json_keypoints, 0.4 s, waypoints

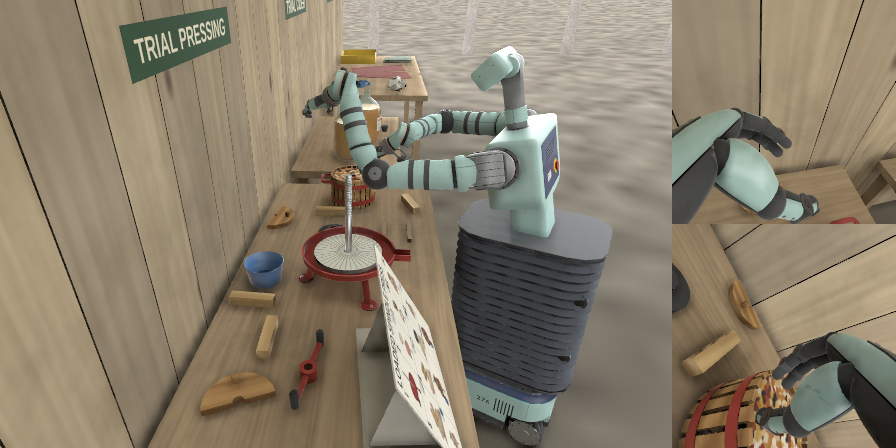R 590 54 177, 32 -15 -94, 83 52 20, 30, tips 13 18 104, 20 61 105, 5 61 105. L 699 201 418, 34 -67 -66, -83 -55 12, 52, tips 13 -7 104, 20 -71 105, 5 -72 105. Base. Camera -167 1432 816, 48 -73 -48, -84 -54 -2
{"right": {"points": [552.3, 72.3, 288.9, 569.5, 41.1, 171.6, 611.2, 67.3, 181.6], "thumb": [12.7, 17.9, 104.4], "index": [19.8, 60.7, 105.3], "middle": [4.9, 60.9, 105.0]}, "left": {"points": [657.7, 280.5, 497.2, 669.3, 181.0, 422.0, 728.6, 220.2, 413.4], "thumb": [12.7, -7.4, 104.3], "index": [19.7, -71.2, 105.0], "middle": [5.5, -71.9, 105.1]}, "base": [0.0, 0.0, 0.000]}

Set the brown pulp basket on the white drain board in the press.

{"right": {"points": [550.5, 73.1, 290.1, 568.2, 41.9, 172.8, 609.8, 68.1, 182.9], "thumb": [12.6, 17.7, 104.6], "index": [19.9, 60.5, 105.5], "middle": [4.9, 60.9, 105.1]}, "left": {"points": [654.6, 281.0, 499.2, 666.4, 181.3, 424.2, 726.1, 220.8, 415.7], "thumb": [12.9, -7.3, 104.4], "index": [19.6, -71.4, 105.0], "middle": [5.0, -71.7, 105.2]}, "base": [21.0, -25.1, -0.139]}
